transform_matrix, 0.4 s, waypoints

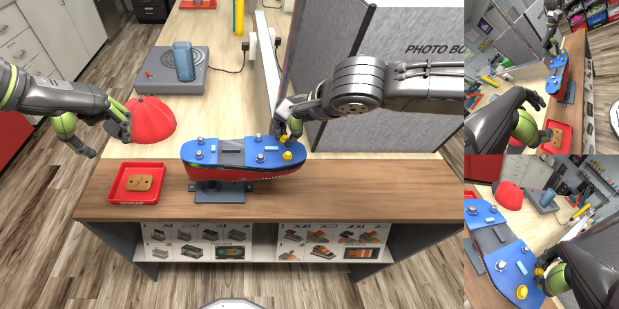R 469 -122 1006, -1 0 -100, 92 38 -1, 14, tips 15 32 124, 24 60 125, 6 62 125, -9 41 61, -21 40 55. L 376 223 1089, 1 -3 -100, -64 77 -3, 44, tips 15 -18 124, 24 -76 126, 6 -77 125, -10 -40 66, -22 -39 59. Base. Head 0 50. Camera 100 1 1387, 64 0 -77, 0 -100 0
right matrix: -0.380 0.925 -0.010 0.469 0.925 0.380 -0.004 -0.122 0.000 -0.011 -1.000 1.006; gripper: 0.014; thumb: 0.015 0.032 0.124; index: 0.024 0.060 0.125; middle: 0.006 0.062 0.125; ring: -0.009 0.041 0.061; little: -0.021 0.040 0.055
left matrix: -0.766 -0.643 0.012 0.376 -0.643 0.765 -0.031 0.223 0.011 -0.031 -0.999 1.089; gripper: 0.044; thumb: 0.015 -0.018 0.124; index: 0.024 -0.076 0.126; middle: 0.006 -0.077 0.125; ring: -0.010 -0.040 0.066; little: -0.022 -0.039 0.059
base: 0.000 0.000 0.000
head: -0.001 0.872

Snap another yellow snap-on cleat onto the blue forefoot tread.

right matrix: -0.369 0.929 -0.015 0.468 0.929 0.369 -0.003 -0.122 0.003 -0.015 -1.000 1.007; thumb: 0.015 0.031 0.124; index: 0.024 0.060 0.126; ring: -0.010 0.041 0.062; little: -0.022 0.040 0.056
left matrix: -0.769 -0.640 0.011 0.376 -0.640 0.768 -0.030 0.223 0.011 -0.030 -0.999 1.090; thumb: 0.015 -0.017 0.124; ring: -0.010 -0.040 0.064; little: -0.021 -0.039 0.060
